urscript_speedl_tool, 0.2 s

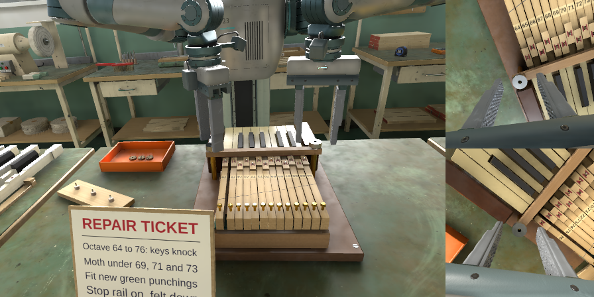R -44 267 572, -1 100 0, 43 1 -90, 60. L 184 267 556, 0 100 0, -96 0 27, 60. Camera 372, -3 45 89, 100 7 0

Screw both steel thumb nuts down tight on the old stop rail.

speedl(in_tool([-0.021, -0.046, -0.174, 0.01, 0.01, -0.53]), a=5) # right
rq_move(136) # right
speedl(in_tool([-0.037, -0.035, -0.174, 0.00, 0.00, -0.55]), a=5) # left
rq_move(135) # left
